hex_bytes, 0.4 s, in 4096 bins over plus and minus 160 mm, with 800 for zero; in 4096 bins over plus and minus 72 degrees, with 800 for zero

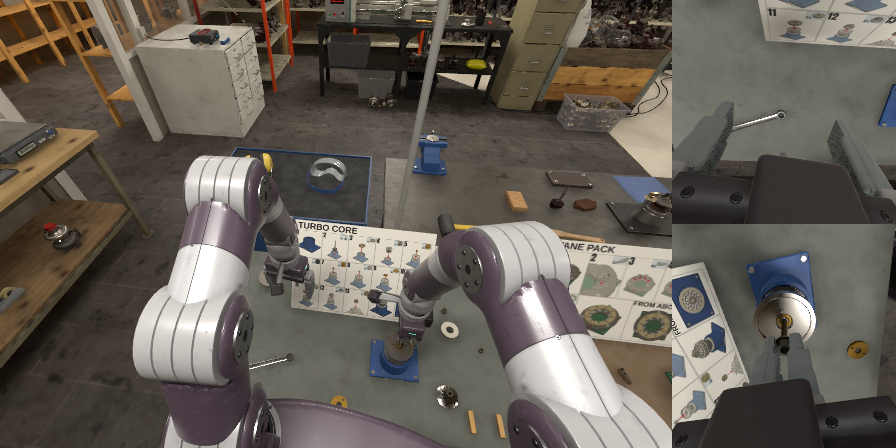R 169 730 330, 0 100 1, -14 1 -99, 12. L -118 695 441, 0 100 1, 96 0 -27, 94. Base. Camera 1789, 0 72 70, 100 0 0

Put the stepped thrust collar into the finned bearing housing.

7F98018E1800800800FF3800800800800800800000800800800
